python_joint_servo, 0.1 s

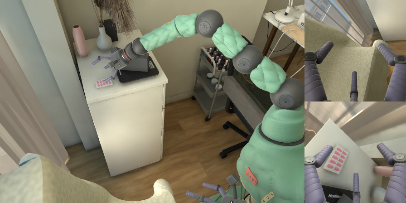R joints 51 51 -14 76 -102 -24 159, 626 -730 90, 82 -19 -54, 53 -13 84, 102. L joints 0 -8 53 112 118 37 -1, 478 3 149, 58 -71 -40, -81 -55 -18, 102. Torso joints 279. Camera 681 207 896, -21 -62 -75, -94 34 -1
right.servo_j([0.885, 0.895, -0.245, 1.333, -1.775, -0.421, 2.770])
right.gripper.move(0.102)
left.servo_j([0.004, -0.135, 0.921, 1.951, 2.058, 0.653, -0.021])
left.gripper.move(0.102)
torso.move(0.279)

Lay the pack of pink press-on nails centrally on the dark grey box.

right.servo_j([0.891, 0.943, -0.239, 1.292, -1.749, -0.425, 2.739])
left.servo_j([-0.006, -0.143, 0.897, 1.966, 2.050, 0.642, 0.000])
torso.move(0.271)
